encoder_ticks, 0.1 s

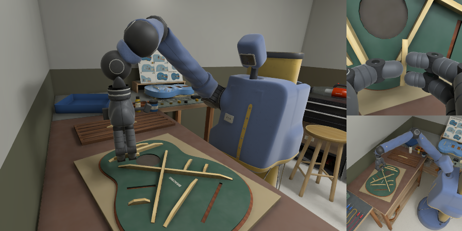R joints 131 6 -122 79 -71 48 91, 823 60 67, -4 5 -100, 38 92 3, 2, tips 0 -13 158, 15 11 159, -15 11 159. Torso joints 346. Base. Camera 1038 541 377, -60 -73 -33, -78 62 3
3543,2118,665,2943,1236,2594,3088,2,0,-13,158,15,11,159,-15,11,159,346,0,0,2048

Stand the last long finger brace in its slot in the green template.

3535,2064,664,2901,1251,2611,3139,0,0,-5,154,15,5,156,-15,5,156,345,0,0,2048
